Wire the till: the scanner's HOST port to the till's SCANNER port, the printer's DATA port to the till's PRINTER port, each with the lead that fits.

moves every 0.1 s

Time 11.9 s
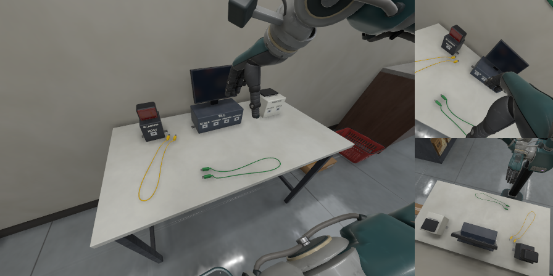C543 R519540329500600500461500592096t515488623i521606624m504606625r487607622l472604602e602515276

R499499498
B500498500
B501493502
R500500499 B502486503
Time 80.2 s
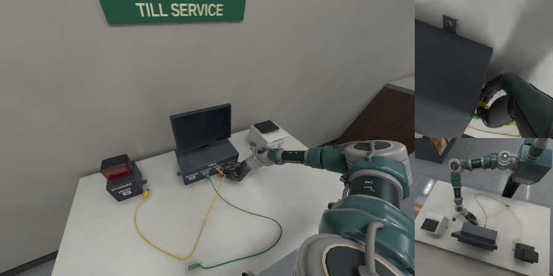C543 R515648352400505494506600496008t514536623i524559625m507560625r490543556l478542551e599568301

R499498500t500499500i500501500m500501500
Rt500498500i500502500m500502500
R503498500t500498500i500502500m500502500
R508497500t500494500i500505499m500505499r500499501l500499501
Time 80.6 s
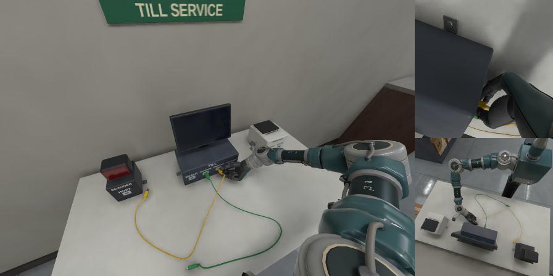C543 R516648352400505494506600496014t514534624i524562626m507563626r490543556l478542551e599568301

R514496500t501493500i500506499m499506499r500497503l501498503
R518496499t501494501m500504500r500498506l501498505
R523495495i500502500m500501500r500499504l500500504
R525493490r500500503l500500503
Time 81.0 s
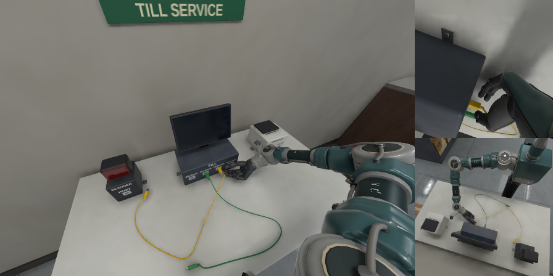C543 R523646352400505494506600496026t515527624i524568625m507568625r490540561l479539555e601566298

R523491484r500500502
R518491480r500500502l500500502
R510494485r500500502l500500502
Rr500500502
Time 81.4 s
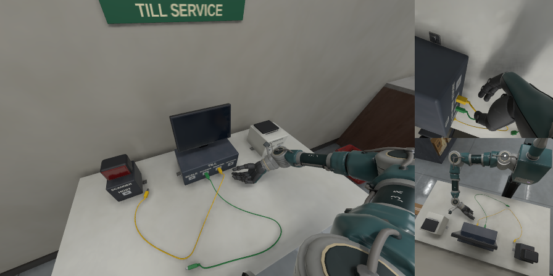C543 R530644347400506494506600496026t515526625i524568625m507568625r490540563l478540557e607563291

Rr500500502
Rr500500502l501500501
R498496498500500499500t500498500i500502500m500502500
R492479493501500497500
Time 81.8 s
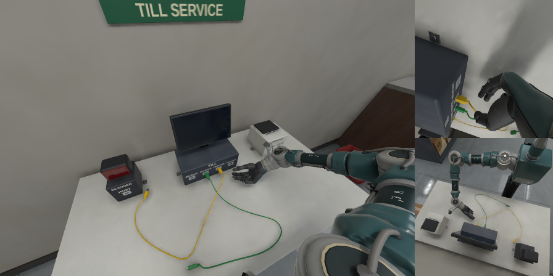C543 R530643346400506494506600496027t515526625i524568625m507568625r490540566l479540559e607563291

R483461488503500494500
R469457483505499490500
R458463482506499487500
R451472483507499484500
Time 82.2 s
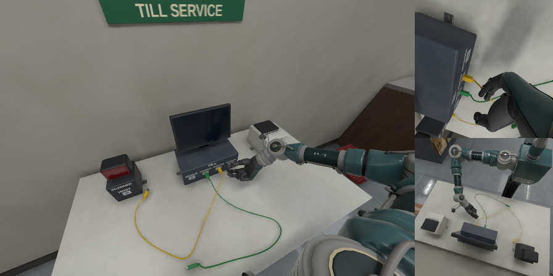C543 R519629341402519494519598502030t514524625i524569625m507570625r490540566l479540559e610559285

R450477484507500483500
R450482484508500482500
R452485485508500482500e475497540
R453488486508500482500e466494547
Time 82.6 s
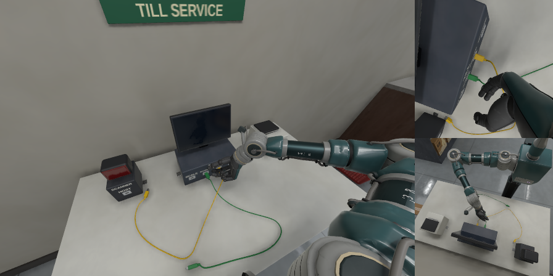C543 R500622334410543497542590513030t514524625i524569625m507570625r490540566l479540559e604559296

R455490486508500482500e456491551
R456493485508500482500e448491551
R456493485508500482500e438489550
R456495485508500482500e429489546
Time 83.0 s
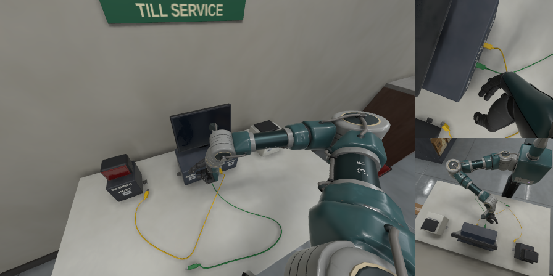C543 R483619329424565503563574522030t514524625i524569625m507570625r490540566l479540559e582555317

R456496486508500482500e420487539
R456498485508499481500
R455499485508499481500
R454501484508499482500
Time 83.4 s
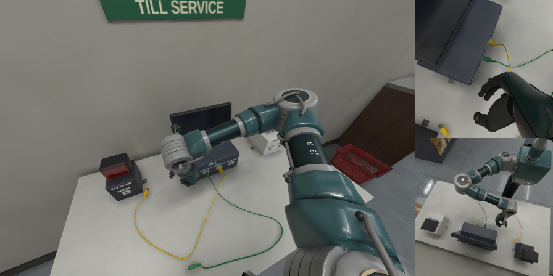C543 R467617323443582511580552530030t514524625i524569625m507570625r490540566l479540559e548548330

R454503484508500482500
R453505484508500482500
R451508484508499482500
R449513484508499482500
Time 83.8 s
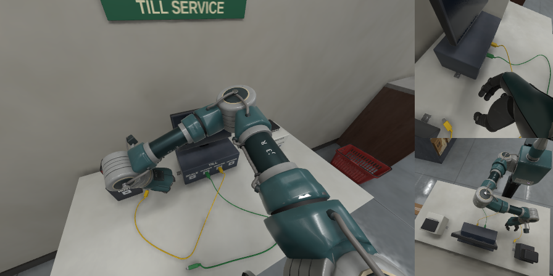C543 R449620318465592520590526535030t514524625i524569625m507570625r490540566l479540559e513547328

R449519485508499483500e423529471
R452527488508499484500
R460535492507499486500e449557465
R473535498505499490500e469555472
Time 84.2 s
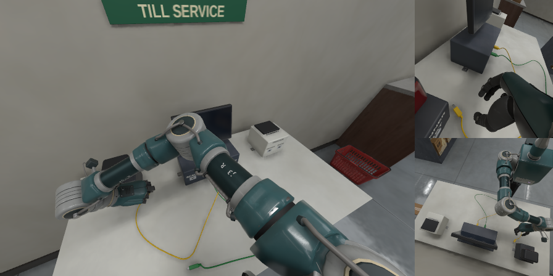C543 R432631314485595529593503537030t514524625i524569625m507570625r490540566l479540559e485564314

R488530502503500493500e486544481
R497516504
R501507501
hold
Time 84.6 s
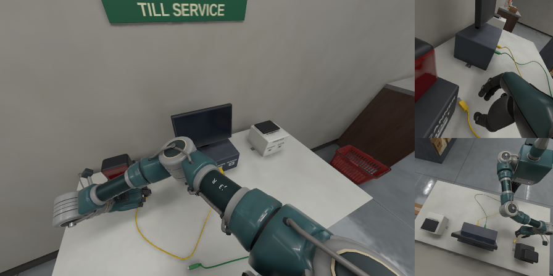C543 R427640315494594532593494537030t515524625i524569625m507570625r490540566l479540559e481574309

R501500499
R500500499
hold
R500506503e501507499
R500516510501499500500e503519497
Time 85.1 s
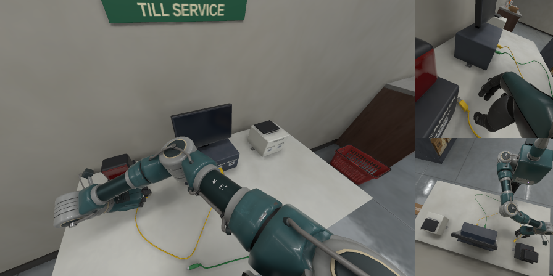C543 R427641315493594533592494538030t515524625i524569625m507570625r490540566l479540559e481575309

R500525515501498500500e505529495
R499528514e507530493
R499527512e505528491
R499523509501499500500e502524490
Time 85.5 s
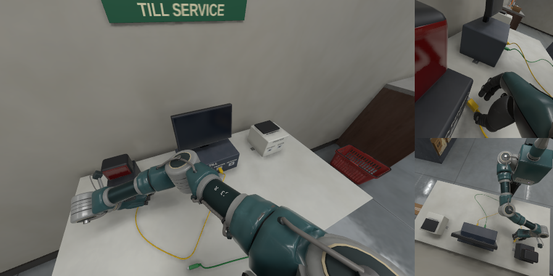C543 R426651321493594533592494539030t515524625i524569625m507570625r490540566l479540559e483587306

R500518506e502517492
R500514504e500510494
R500509503
Rt500499500
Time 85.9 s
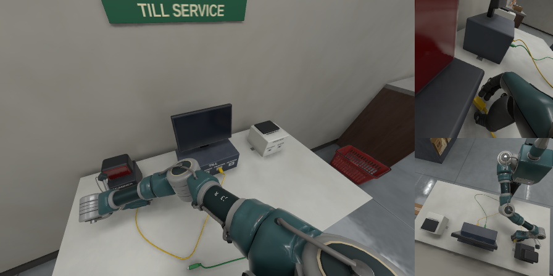C543 R426657324492594534592493540029t515525624i524569625m507570625r490540566l479540559e483591304

hold
hold
R500502500t500503500i500496500m500496500
R499501500
R500500499m500496500
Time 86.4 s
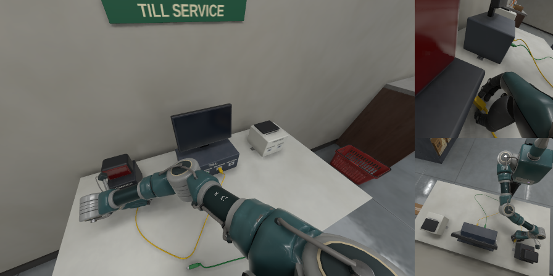C543 R426657324492594533592494540026t514526624i524568625m507568625r490540566l479540559e483591304

R501500499500500500500t501503500i500496500m500496500
Rt500503500i500496500m500496500
Ri500496500m500496500
Rt500503500i500496500m500496500
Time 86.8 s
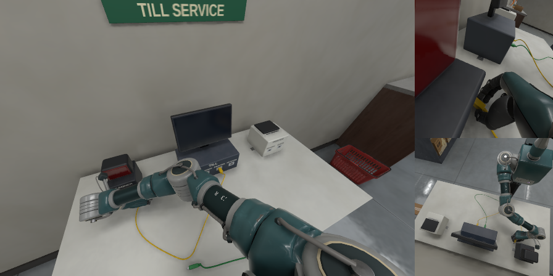C543 R426657324492594533592494540018t515530624i524562625m507563625r490540566l479540559e484591304

Rt500503500i500496500m500496500
Rt500503500i500496500m500496500
Rt500499500i500499500m499496500
Ri500501500m499496500
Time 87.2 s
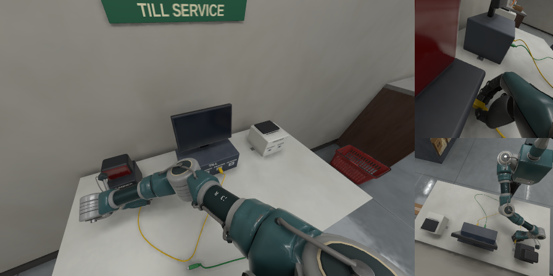C543 R426657324492594533592493540013t515531624i524560626m507559625r490540566l479540559e484591304

Rm500496501
R499496498m500496501
R500491498m500496500
R501485497t500505499i499497499m500499498
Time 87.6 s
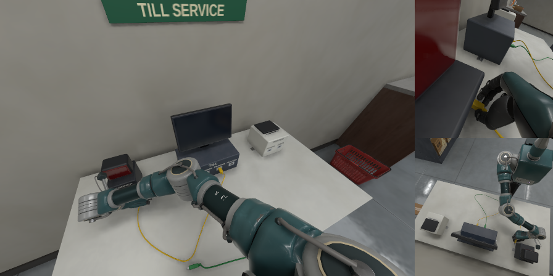C543 R426656324492594533591494540014t515530624i524561626m506556626r490540566l479540559e484590305

R503481495t501513497i499494498m500497497r500500498l500500498
R505476488t502519494i499491497m499494496r500500497e500482510
R507473483t502518494m499492496l500500497e498469513
R509475477i498491497m499491496r500500497e496465511
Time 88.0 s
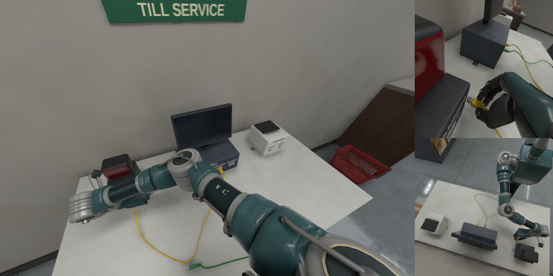C543 R427646319492594533591494540009t515533624i524559625m506556625r490540563l479540557e484583309

R511480474r500500497l501501498e495469507
R508489481l501501498
Rr500500497l500501498
R501500498
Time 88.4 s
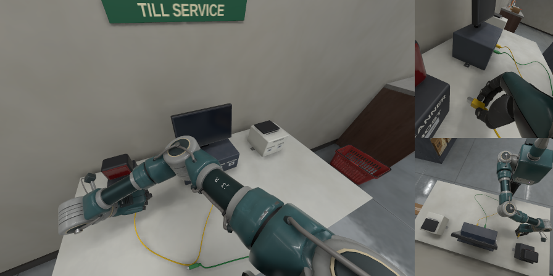C543 R430641313492594534591494540009t515533624i523559625m506556625r490540561l479541555e483575311

Rt501516495r500501497l500500498
R501498497
R505489487l500501498e496485501
R510481475r499501498e495474502
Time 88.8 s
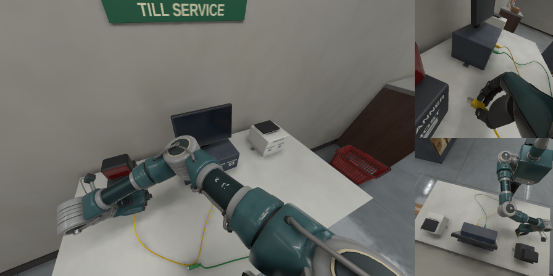C543 R431640311492594533592494540009t515533624i523558625m506556625r490541557l479541552e483573311

R514480467e493473500
R515486466e495481499
R510492477t502517494r500502499l500500499e496491498
Re497496498
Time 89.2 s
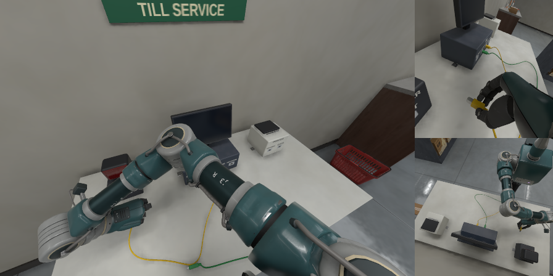C543 R436633299492594534591494540009t515533624i523558625m506556625r490542556l478542551e481565311

R501500498
hold
hold
B500497500
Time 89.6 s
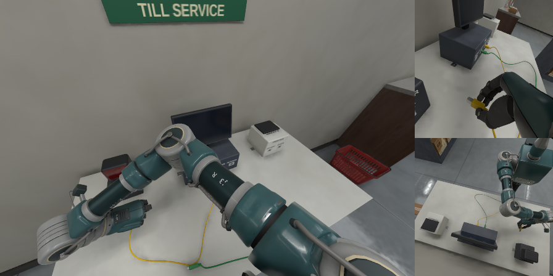C543 R436634299492594533591493540009t515533624i523558625m506556625r490543555l478542551e481565311

B499490500
B499478500
B499466501
B499455501
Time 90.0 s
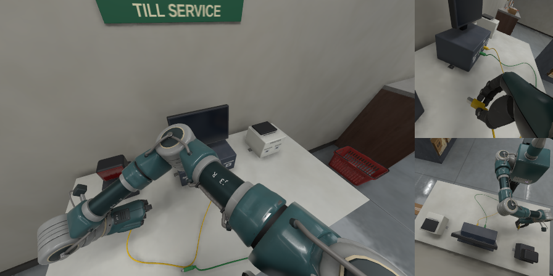C543 R437634299493594534591493540009t515533624i523558625m506556625r490543555l478542551e482565312

R503499501 B499448501
B498443500
B498440500
B498440500
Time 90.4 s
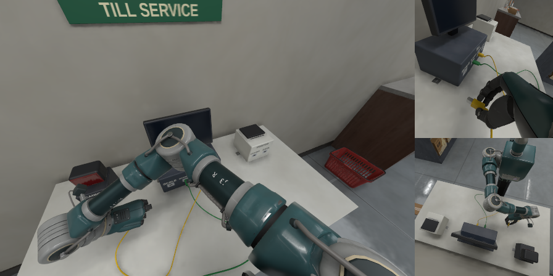C543 R436634299492594533591493540009t515533624i523558625m506556625r490543555l478542551e481565311

B498442501
B498447501
B499453501
B499462500
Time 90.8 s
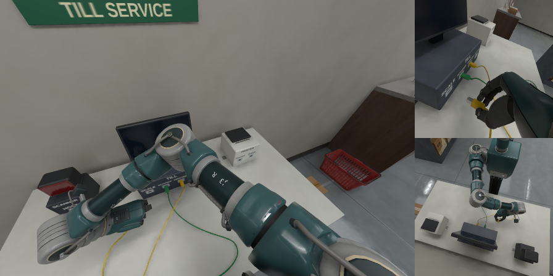C543 R436634299492594533591494540009t515533624i523558625m506556625r490543555l478542551e480565311

B499473500
B500485500
hold
hold
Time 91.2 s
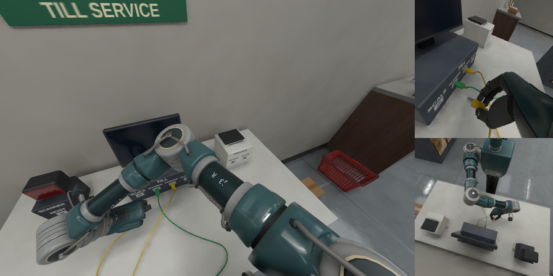C543 R436634299492594533591494540009t515533624i523558625m506556625r490543555l478542551e479565310

hold
hold
hold
hold
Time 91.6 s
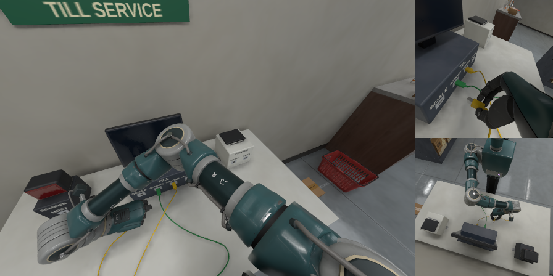C543 R436634299492594533591493540009t515533624i523558625m506556625r490543555l478542551e481565311

hold
hold
R522499507498500504500t501516495i499493498e526507519
R544499515497500509500e551505535
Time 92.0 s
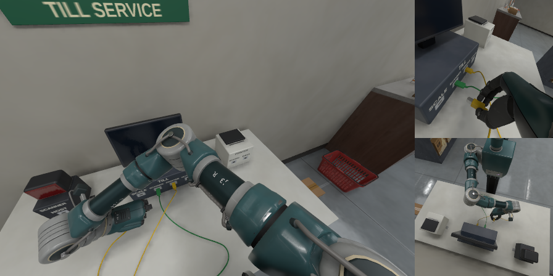C543 R439634300491594533591495540009t515533624i523558625m506556625r490543555l478542551e484565314

R559500521496500513500e567494541
R558500521495499514500
R556500519494499515500
R555500518493499516500
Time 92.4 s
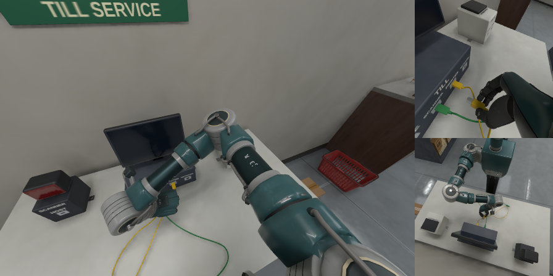C543 R461634308472592526590516541009t514533624i523558625m506556625r490543555l478542551e513562328

R555500518493499517500
R554500519493500518500
R551501518493500518500
R549502517494499518500
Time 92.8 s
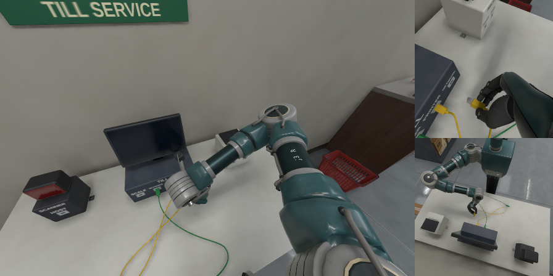C543 R481634316449584516582542538009t514533624i523558625m506556625r490543555l478542551e554560329

R548502517494499518500
R548502517494499518500
R548502517494500518500
R547503517493499518500
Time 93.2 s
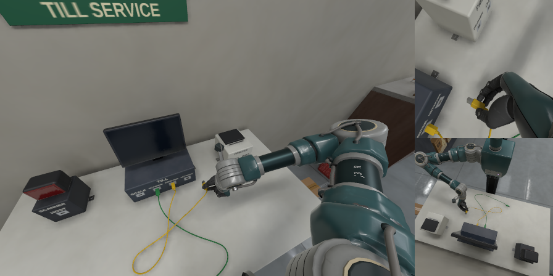C543 R500634323429570508567565535009t514533624i523558625m506556625r490543555l478542551e593560308

R547504517493499518500
R547505518493499518500
R546505518494500518500
R546505519494500518500
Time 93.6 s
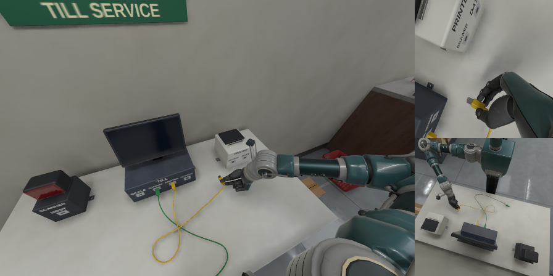C543 R518635331413550501548583527009t514533624i523558625m506556625r490543555l478542551e612559283

R547506519495499517500
R547507520495499517500e507502480
R547508520495499517500
R548509521494499517500
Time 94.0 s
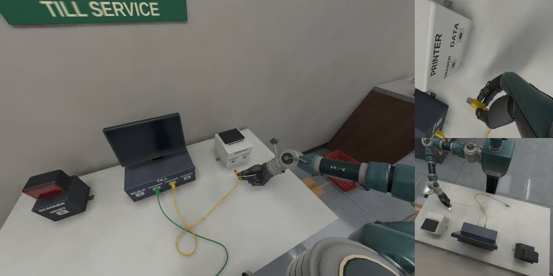C543 R535637338405530498529593521009t514533624i523558625m506556625r490543555l478542551e615559274

R548511523495498516500e492499522
R546514525496499514500
R535517523497499511500
R522518519498500508500
